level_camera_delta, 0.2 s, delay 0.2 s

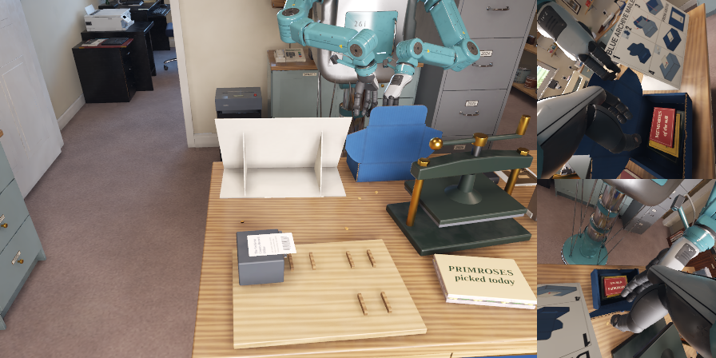R 296 498 1206, -16 95 -27, 68 30 67, 38, tips 15 20 124, 21 74 126, 4 74 125. L 420 544 1284, 12 99 -1, 59 -6 80, 32, tips 15 -23 124, 21 -69 125, 4 -72 125. Base. Camera 755, 0 53 85, 100 1 0

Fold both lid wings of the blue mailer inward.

R500500500500500500501t500501500i500500500m500500500 L504474498502534494506t500503500i500496501m500499500 B500500500
